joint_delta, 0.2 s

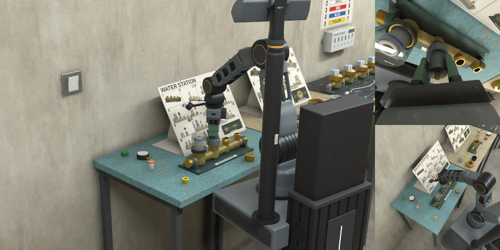R joints -2 8 120 0 52 132, 425 11 125, 0 0 -100, 76 -65 0, 35. Torso joints 481. Camera -1162 1212 885, 78 -53 -35, -56 -83 0

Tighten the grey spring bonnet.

R500501497500502560492
